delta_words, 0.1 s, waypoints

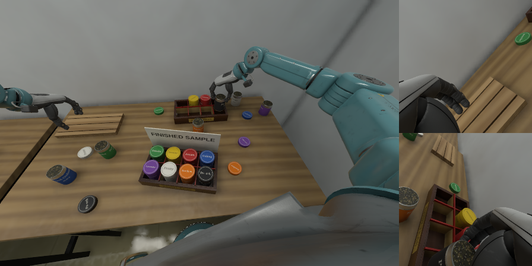R 100 395 529, 1 100 2, -91 0 41, 46, tips 15 16 124, 22 77 125, 4 77 125. L -500 373 368, 0 100 0, -4 0 -100, 65, tips 15 -7 125, 22 -87 125, 4 -86 125. Base. Head -20 51. Camera 516, 0 78 62, 100 0 0

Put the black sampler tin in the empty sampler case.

R down 40 tipaway 0 close 16t502507500i500494499m500497500 L left 1 tipaway 1 open 1t500500500m499499500 B500500500 E501500
